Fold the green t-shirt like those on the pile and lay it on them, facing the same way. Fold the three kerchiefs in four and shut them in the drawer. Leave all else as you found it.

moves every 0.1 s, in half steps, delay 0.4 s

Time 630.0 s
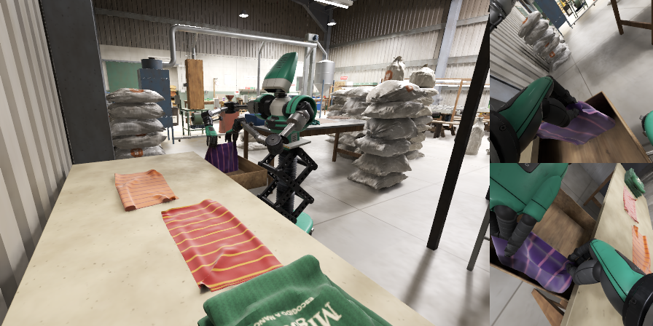C517 R448596658493599514547516413000t519551619i523561627m505549623r488548622l473550609e471535745 L482595676492599515546517413000t515466623i521453625m503456624r488453622l472415610e546576583

R516516470504500501500 L518516468502500501500
R518514468504500501500 L518516468
R518516468503500503500 L518516470
R516518470503500503500 L517516472
R515520472504500501500 L515520472
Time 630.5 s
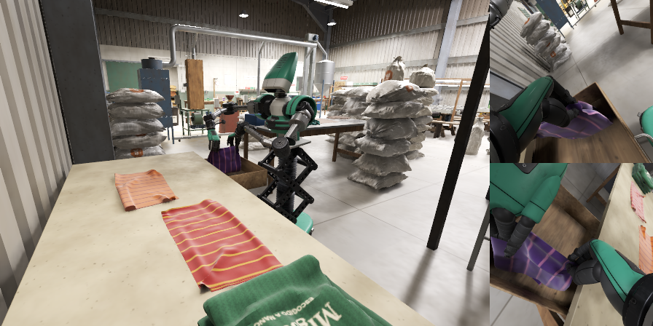C517 R452601650490598518546521414000t519551619i523561627m505549623r488548622l473550609e469536738 L486600668491598517546519413000t515466623i521453625m503456624r488453622l472415610e555578576

R515520472504500501500 L515522472
R514522473 L514522473
R514522473501500503500 L516522474
R514522473503500503500 L516524474
R514522473 L514524473
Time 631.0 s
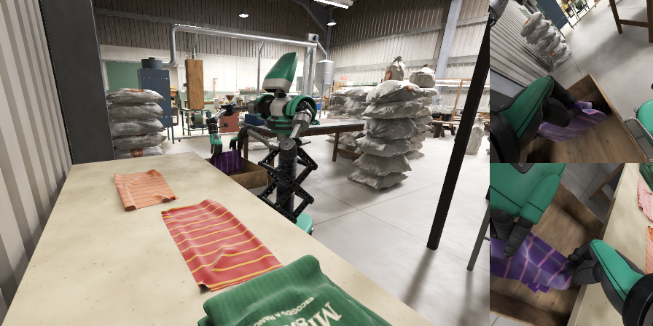C517 R457606641489597522546525415000t519551619i523561627m505549623r488548622l473550609e467538729 L490605659491598517546519414000t515466623i521453625m503456625r488453622l472415610e563578570

R514524473503500503500 L514524473
R514524473 L514524475
R514524473502500501500 L516526476
R514524475502500501500 L516526476
R514526475 L514526475
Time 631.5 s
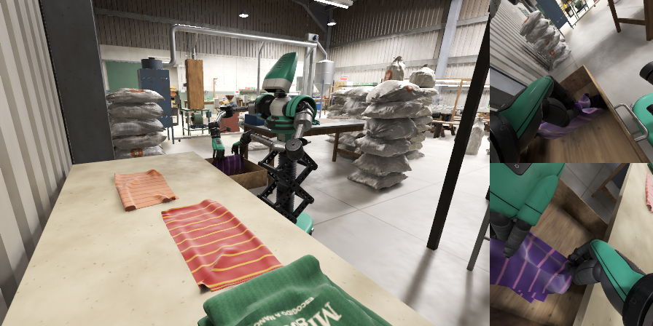C517 R460612634487596524545528415000t519551619i523561627m505549623r488548622l473550609e466540721 L494612652491598517546519414000t515466623i521453625m503455625r488453622l472415610e571578566

R514526475501500503500e501504468 L514526475
R512526475 L514524475
R512524475502500501500 L516526476
R514524475502500501500 L516526476
R513524477 L514526475
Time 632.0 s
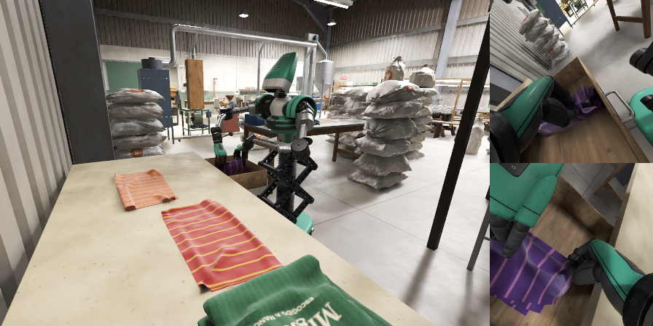C517 R464620627486595526545530416000t519551619i523561627m505549623r488548622l473550609e467543712 L498619645491598517546520414000t515466623i521453625m503455625r488453622l472415610e578577563

R513524477 L514526475
R514526475 L514524475
R513524477 L515522478
R510518478 L512520481
R509514482 L510516485
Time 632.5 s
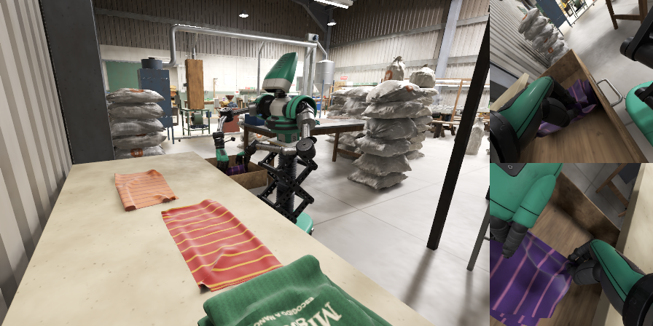C517 R468627621485595528545532416000t519551619i523561627m505549623r488548622l473550609e468546704 L502626638491598517546519414000t515466623i521453625m503455625r488453622l472415610e585576561

R507512488 L507512488
L505506493
hold
hold
hold
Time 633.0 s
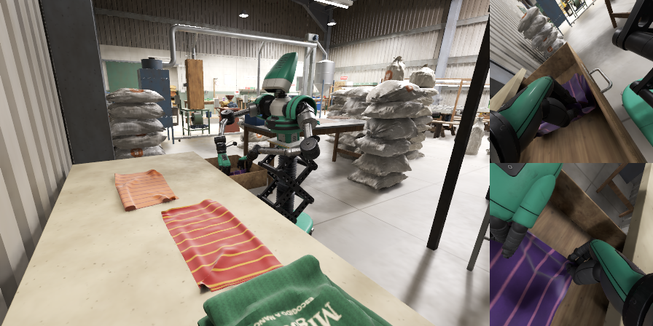C517 R471632615485595528545532416000t519551619i523561627m505549623r488548622l473550609e470550698 L505631633491598517546519414000t515466623i521453625m503455625r488453622l472415610e589575560

R502502494498500499500 L503502497
R504504491496500499500 L505504491
R507508488494500498500 L507508488498500499500
R507512488494500498500 L508512486
R506514489493500495500 L509514488498500499500
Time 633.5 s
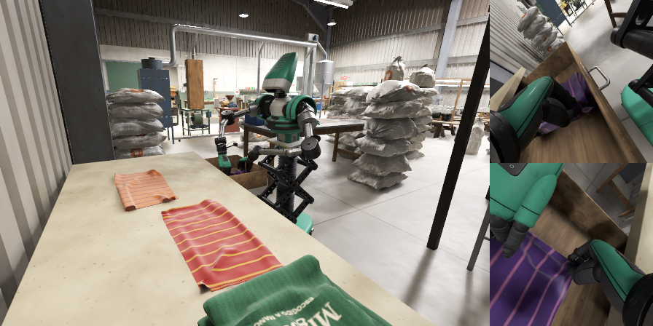C517 R471633614485595527545531416000t519551619i523561627m505549623r488548622l473550609e471550698 L505632632491598517546519414000t515466623i521453625m503455625r488453622l472415610e589575560

R505514491491500495500 L506516489496500499500
R502514494493500497500 L505514493e497496497
R501512496494500498500 L503512497
R501506498
L503502499
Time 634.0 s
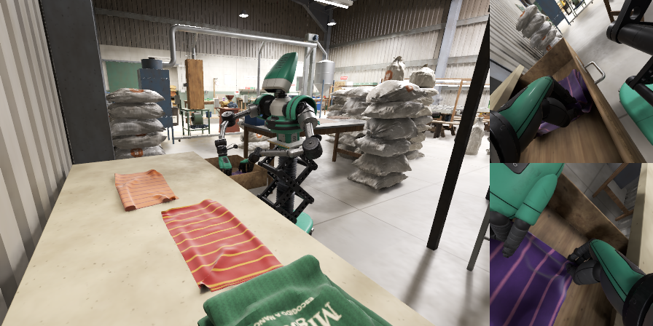C517 R473636611489597522546524414000t519551619i523561627m505549623r488548622l473550609e472553698 L507635629491598515546517413000t515466623i521453625m503455625r488453622l472415610e591574560

hold
hold
hold
R501500498t501521488 Lt504466484m502508495
R501500496t499510494i497481492m500501499r499506501l498506501 L503498497t503475490i498510494m501500497r499493501l500503500
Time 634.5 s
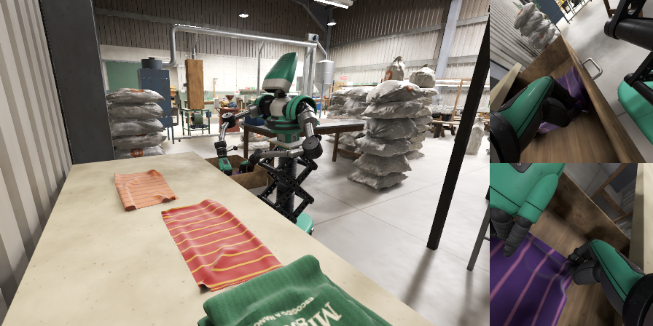C517 R473638610490598519546522414000t519551619i523561627m505549623r488548622l473550609e472555698 L507637628492599515546517413000t515466623i521453625m503455625r488453622l472415610e591573559

R502498494t497488503i498498497m499514502r499514501l498513501 L504498495t501496498i500491500m499483502r499483501l500507500
R502498494t496472505i498510498m500521502r500522500l499521500 Lt500512501i500482501m500475501r500476500l500509500
R501498496t496468506i498511498m500520502r501515499l501517499 L501498496t501517502i502480501m501477501r500484500
R503498497t498476503m500513501r501508499 L501498496i501481500r501491499l501504499
R503498497t499491501i500504500m500505500r500505499l501505500 L501498496t500506501i500491500r500496499
R504498495t500499500r500504500 L501498496t500501500i500497500m500499500
Rt500502500 L502498494r500498500
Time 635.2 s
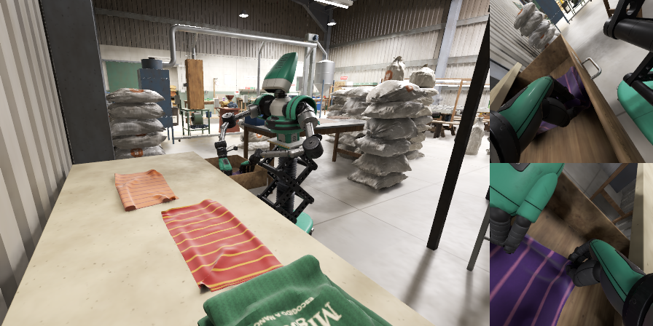C517 R474638609490598519546522414016t516535623i521566625m504565625r487566622l471567610e472555697 L508637627492599515546517413016t515469623i520440625m503436626r487434622l472423610e592573559

R503498497
R503498497 L503498497
R504498495 L503498497
hold
hold
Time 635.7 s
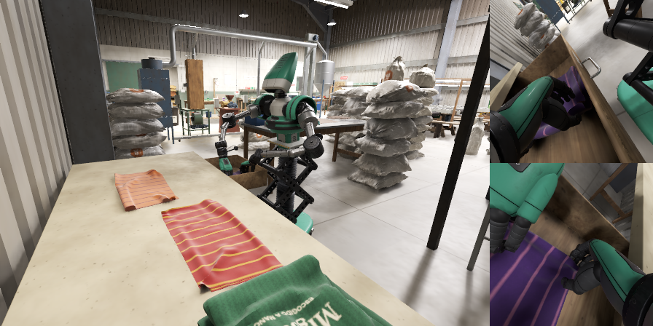C517 R474638608490598519546522414037t515521624i521573625m504573625r488573622l472575610e473555696 L508637626492599515547517413036t515479624i521427626m504427626r487427621l473425609e592572558

hold
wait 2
R501490498496500499500 L501488498498500499500
R501476498495500496500 L501476496496500499500
R501464498491500495500 L501464496495500496500
R503456499489500494500 L503458499495500496500
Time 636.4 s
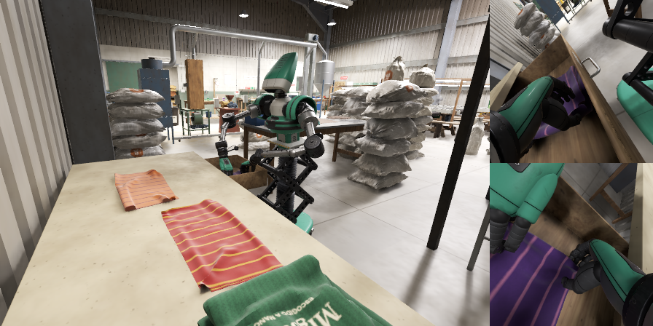C517 R475637607490598519546522414037t515521624i521573625m504573625r488573622l472575610e473555696 L509637626492599515547517413036t515479624i521427626m504427626r487427622l473425609e593572558

R500448500489500494500 L500450500495500496500
R499444502489500494500 L500444500495500496500
R499444502489500494500 L497440501494500498500
R499444504489500494500 L499442502494500498500
R499442504491500495500 L499442504495500496500
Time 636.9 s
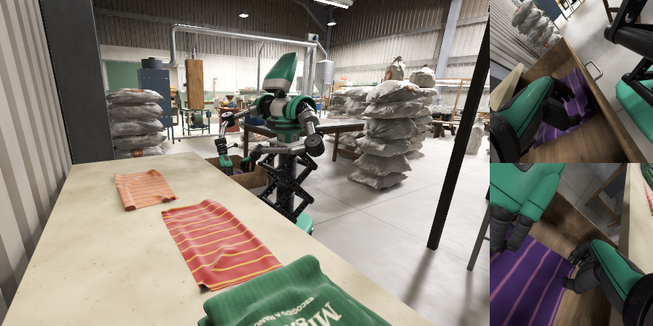C517 R475629607493599512547514413037t515521624i521573625m504573625r488573622l472575610e470552701 L509628625494599511547513413036t515479624i521427626m504427626r487427622l473425609e592568556

R499442504493500495500 L499442504497500497500
R499442502495500496500 L499442504496502499500
R499444504496500499500 L499442504496500499500
R499446504496500499500 L498446506497500497500
R498452506497500497500 L499454504
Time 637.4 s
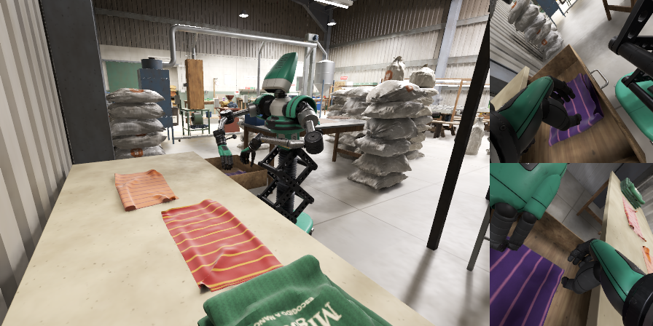C517 R475613607498600503547503412037t515521624i521573625m504573625r488573622l472575610e468548708 L509612625497600506547507412036t515479624i521427626m504427626r487427622l473425609e589564554

R499462504497500497500 L497462503498500499500
R499472502 L499472502498500499500
R499484502498500499500 L499484502
R500494500
hold
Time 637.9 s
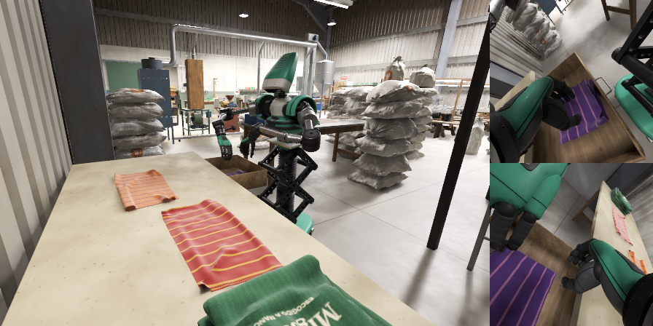C517 R474599608500600499547499412037t515521624i521573625m504573625r488573622l472575610e467543712 L509599626498600503547504412036t515479624i521427626m504427626r487427622l473425609e585561552

hold
hold
B501505500
B502514500
L501500496500500500500 B503524500
B505533500
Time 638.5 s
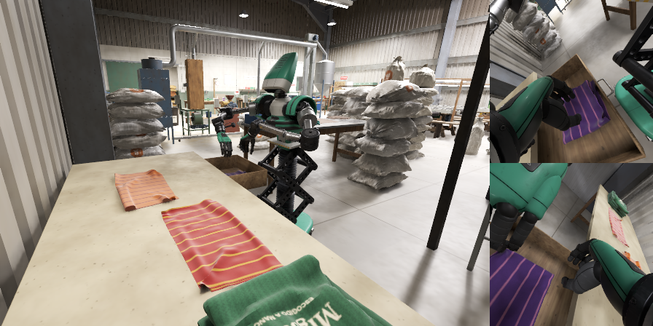C517 R474597608501600498547497412037t515521624i521573625m504573625r488573622l472575610e467543712 L508596626498600503547503412036t515479624i521427626m504427626r487427622l473425609e584561552

B506542500
B507550500
B508556501
B508560501
B509563500
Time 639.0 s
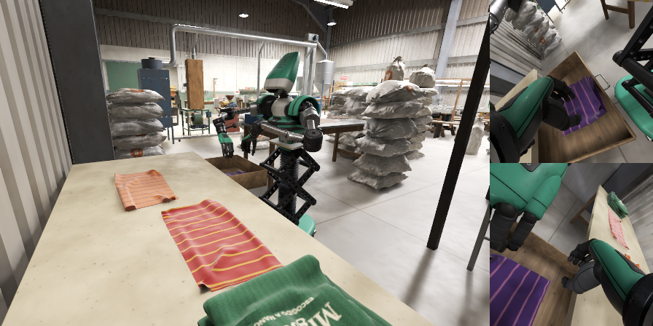C517 R478596597501600497547497412037t515521624i521573625m504573625r488573622l472575610e472543699 L512596615498600502547503412036t515479624i521427626m504427626r487427622l473425609e589561539

B509565500
B509565501
B509563501
B509559500
B508554500
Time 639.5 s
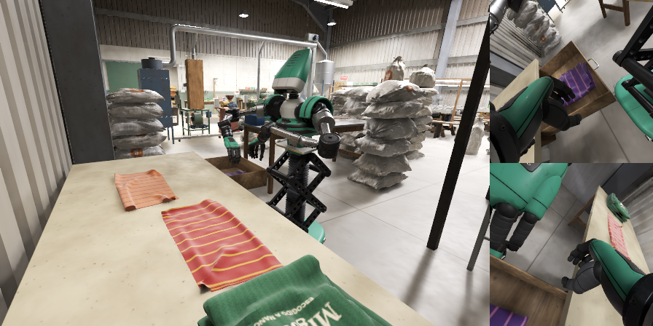C517 R490596566501600497547497412037t515521624i521573625m504573625r488573622l472575610e483543667 L523596584498600502547503412036t515479624i521427626m504427626r487427622l473425609e600561507

B507548500
B505540500
B504531500
B503522500
B502512500
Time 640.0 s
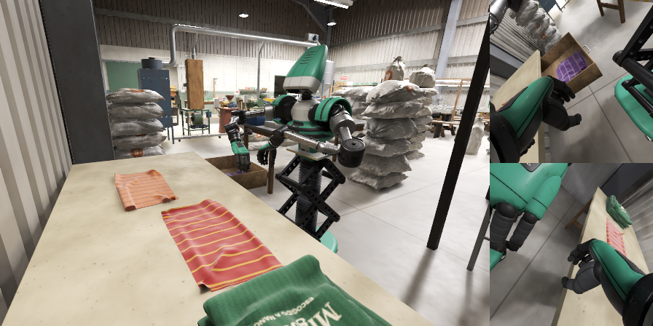C517 R501597535501600498547498412037t515521624i521573625m504573625r488573622l472575610e493543638 L535596553498600503547503412036t515479624i521427626m504427626r487427622l473425609e611561478

hold
B504500500
B508500500
L499500497 B512500501
B515501501
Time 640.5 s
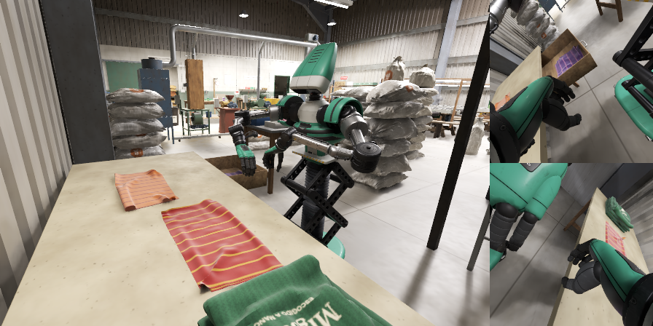C517 R505597523501600498547498412037t515521624i521573625m504573625r488573622l472575610e497543628 L539596541498600503547503412036t515479624i521427626m504427626r487427622l473425609e615561468

B520501500
B523501500
B526501500
B529501500
B533501500
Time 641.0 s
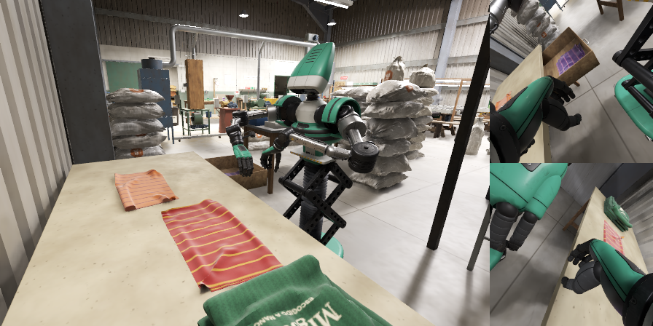C517 R500597520501600498547497412037t515521624i521573625m504573625r488573622l472575610e491543624 L534596538498600502547503412036t515479624i521427626m504427626r487427622l473425609e609561465

B535502500
B537503501
B539502501
B540502500
B540502500
